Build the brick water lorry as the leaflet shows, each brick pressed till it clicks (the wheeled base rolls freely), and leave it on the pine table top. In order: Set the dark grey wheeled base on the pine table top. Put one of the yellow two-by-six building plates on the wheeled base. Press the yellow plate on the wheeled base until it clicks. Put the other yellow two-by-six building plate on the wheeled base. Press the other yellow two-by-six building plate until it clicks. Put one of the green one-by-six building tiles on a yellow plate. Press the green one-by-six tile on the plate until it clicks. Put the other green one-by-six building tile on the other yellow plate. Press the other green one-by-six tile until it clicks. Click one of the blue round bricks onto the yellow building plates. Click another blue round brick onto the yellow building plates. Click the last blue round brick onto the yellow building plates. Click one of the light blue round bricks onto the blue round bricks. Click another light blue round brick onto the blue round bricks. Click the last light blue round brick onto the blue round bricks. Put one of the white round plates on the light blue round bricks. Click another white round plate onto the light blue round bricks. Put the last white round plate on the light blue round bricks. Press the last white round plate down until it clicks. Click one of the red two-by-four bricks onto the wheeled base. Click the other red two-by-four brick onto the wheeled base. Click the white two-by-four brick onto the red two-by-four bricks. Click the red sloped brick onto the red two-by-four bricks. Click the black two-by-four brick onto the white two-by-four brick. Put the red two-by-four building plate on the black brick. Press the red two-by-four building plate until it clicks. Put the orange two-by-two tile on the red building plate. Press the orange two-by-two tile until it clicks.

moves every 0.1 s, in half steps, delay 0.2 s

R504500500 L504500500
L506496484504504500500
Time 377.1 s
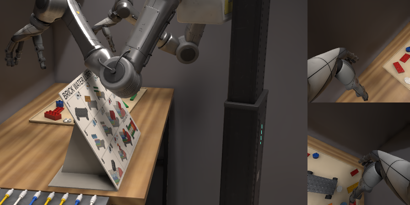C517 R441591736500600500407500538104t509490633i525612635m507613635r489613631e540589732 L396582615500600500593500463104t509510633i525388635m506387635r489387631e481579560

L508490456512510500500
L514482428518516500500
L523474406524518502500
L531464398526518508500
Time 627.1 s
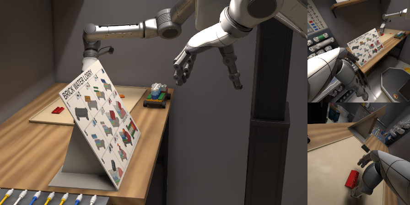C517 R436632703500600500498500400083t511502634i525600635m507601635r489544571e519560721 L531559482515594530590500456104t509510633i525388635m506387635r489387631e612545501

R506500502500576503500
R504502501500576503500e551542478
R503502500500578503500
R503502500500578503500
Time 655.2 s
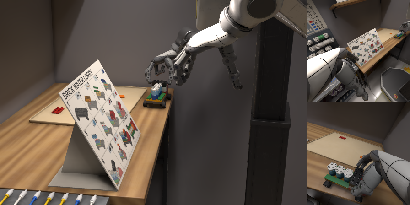C517 R507622720493593465402501521073t511505634i526594635m507594635r489545564e617538737 L531559482515594530590500456104t509510633i525388635m506387635r489387631e612545501

R503460503t500501500r500500503
R503456503r500500502
R503464500
R503484500
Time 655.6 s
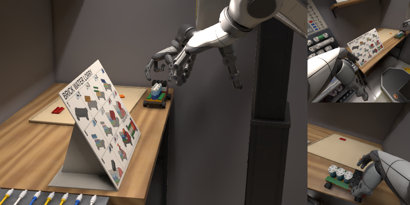C517 R507617720493593465402501521073t511506634i526595635m507595635r489544570e618535738 L531559482515594530590500456104t509510633i525388635m506387635r489387631e612545501

hold
hold
hold
hold
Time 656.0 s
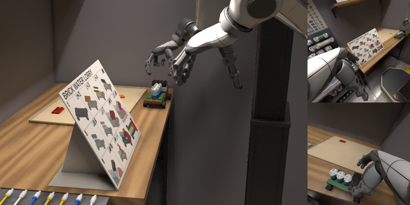C517 R507612720493593465402501521073t511506634i526595635m507595635r489544571e619531739 L531559482515594530590500456104t509510633i525388635m506387635r489387631e612545501

Rt500499501i499502501m500495499
Rt499494501i496507501m499480491
Rt498488500i493513500m499458471
Rt498486499i493513498m500459453
Ri494509498m501474460
Rt499495499m501492477
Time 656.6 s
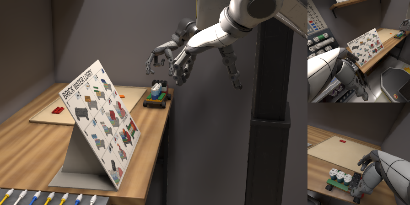C517 R507612720493593465402501521072t510500634i522603636m505573625r489544571e619531739 L531559482515594530590500456104t509510633i525388635m506387635r489387631e612545501

Rm500498492
Rm500500494
R502502501t501503501i500498501
R484502494503500500500t501507500i500495501
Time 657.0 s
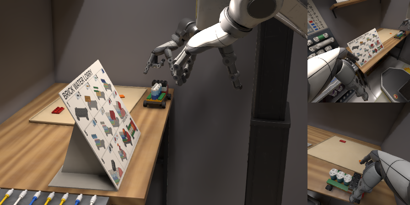C517 R507612720493593465402501521073t509490633i517612634m506547584r489544571e619531739 L531559482515594530590500456104t509510633i525388635m506387635r489387631e612545501

R462502483506500500500t502510501i500492501
R434500472508498499500t502510500i500491500
R413502463513498498500t502510500i500490500
R397506457515498498500t502510497i500490499
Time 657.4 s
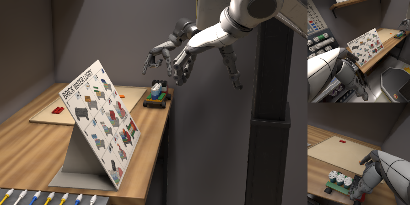C517 R503612718493594467402500521064t510497634i517607635m506547580r489544571e616536739 L531559482515594530590500456104t509510633i525388635m506387635r489387631e612545501

R394512454515498498500t502511494i499490496
R392518456517498499500t502508493i500490492
R394522454517496499500i500495495
R392526453515496498500t501503495i500496495
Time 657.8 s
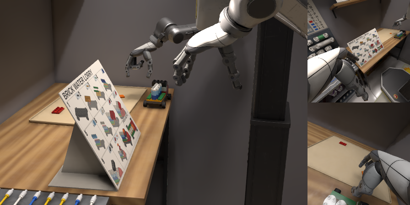C517 R481614709496597476402501520044t512510632i516593634m506547580r489544571e597555736 L531559482515594530590500456104t509510633i525388635m506387635r489387631e612545501

R394526454515498498500t500502500i500498500
R394526454516498500500t500509500i501491499m501500498r500500498
R394526454516498500500t500500499i500498498m501500500r500499500
R394526454517498499500t500503500i501496499r500499500
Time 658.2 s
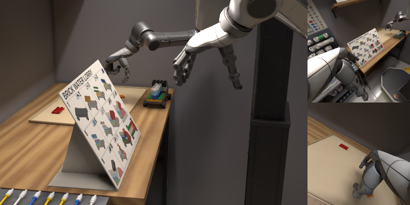C517 R457619700499599488402501518034t514516625i516586627m506547580r489544571e570570729 L531559482515594530590500456104t509510633i525388635m506387635r489387631e612545501

R394526454517498499500t500507499i501492498m500500498r500500498e362512439
R394526454517498499500t500498499i500503500m500500501r500501501e365502435
R395526456516498500500t500502500i500499499m500500499r500501500e368494426
R399528457514498499500t500499497i499503498m500500502r500500502e375488422
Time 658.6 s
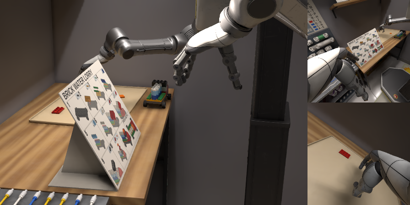C517 R433624690500600500401500516027t514520626i517580626m507547579r489543570e544575718 L531559482515594530590500456104t509510633i525388635m506387635r489387631e612545501

R408528459514498499500t500498498i499502498e384482419
R433530470510498501500t499496499i499504500
R462532485506500502500
R487526497i500502501
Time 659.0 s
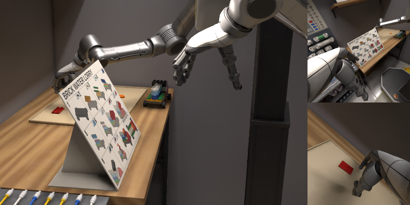C517 R411630681503599511401501514026t515521623i517581624m507547580r489544571e520574703 L531559482515594530590500456104t509510633i525388635m506387635r489387631e612545501

hold
hold
hold
hold
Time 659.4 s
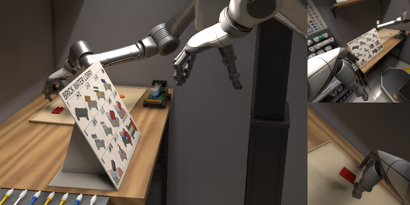C517 R405634678502599514401500514032t514517624i516584625m507547580r489543571e515573697 L531559482515594530590500456104t509510633i525388635m506387635r489387631e612545501

hold
hold
hold
hold
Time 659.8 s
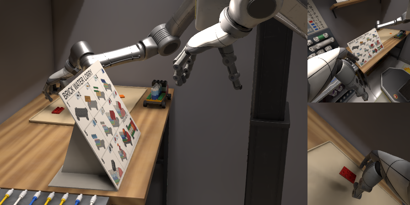C517 R405634679502599514401500514033t514517624i516584625m507547580r489543571e515573697 L531559482515594530590500456104t509510633i525388635m506387635r489387631e612545501

R504518501t501504498i500497498
R504534501t501505498i500495498
R504538501
R504532501i500496500
R504524501t500501500i500495500
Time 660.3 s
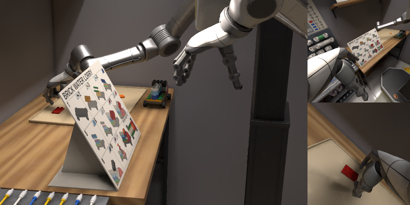C517 R405639679502599514401500514027t515521622i516581624m507547580r489543571e515574696 L531559482515594530590500456104t509510633i525388635m506387635r489387631e612545501

R504514501t500501500i500495500
Rt501502500i501495500
Rt501504500i501495500
Rt501504500i501495500
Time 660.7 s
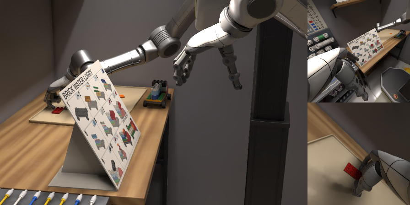C517 R405643679501599514401499514023t515522622i517576623m507547580r489543571e515574694 L531559482515594530590500456104t509510633i525388635m506387635r489387631e612545501

Rt501504500i501495500
Rt500504500i500496500
Rt501504500i500499500
Rt500502500i500499500
Rt500504499i501496499m500500497r500500498
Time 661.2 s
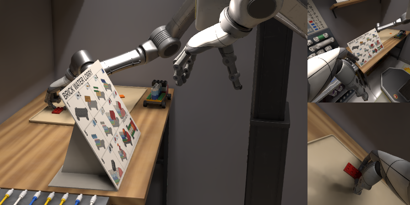C517 R405643679501599514401499514015t516527622i518570623m507547580r489543571e515575694 L531559482515594530590500456104t509510633i525388635m506387635r489387631e612545501

Rt500503499r500500497
Rt500504499i501495498m500500496r500500497
Ri500495499m500500497r500500497
Rt500504499m500500497r500500497
R503496500t500504499m500500497
R504488501t500504499r500501498
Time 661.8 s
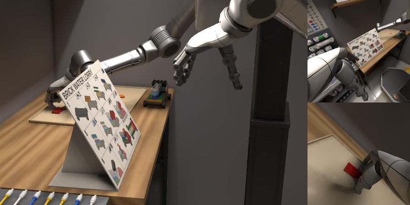C517 R405643679501599514401499514014t516528622i518570623m507547576r489543568e515575694 L531559482515594530590500456104t509510633i525388635m506387635r489387631e612545501

R504470501500504500500
R507450504499512502500t500506499i501495498m500500499r500501499
R535442512497524503500t500507499i501494498m500500498r500501498e506500508
R571446525496538505500e538516515
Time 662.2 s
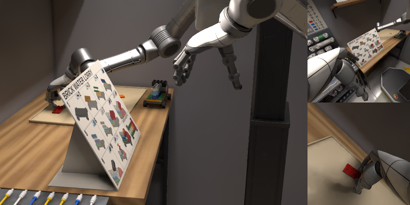C517 R405640679502599514401499515014t516528622i518569623m507547573r489544565e515574695 L531559482515594530590500456104t509510633i525388635m506387635r489387631e612545501

R601458536496548505500t500508498i501492497m500500497r500501497e561530509
R619470543496552505500t500509498e572536502
R625478546496554505500e576534495
R623480547496554505500t500509498m500501498r500501498e574530488
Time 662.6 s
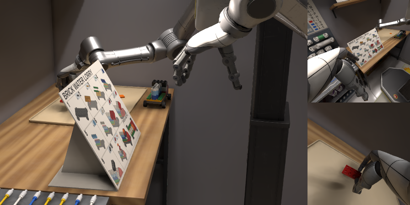C517 R418628683501599511408497540014t516528622i518569624m507548571r489545563e527579699 L531559482515594530590500456104t509510633i525388635m506387635r489387631e612545501

R625482546496554505500t500508498e573528484
R625482546496554505500t500508498e570524481
R625480546497554503500t500508498e565520477
R625480546497554503500t500508498e563518473
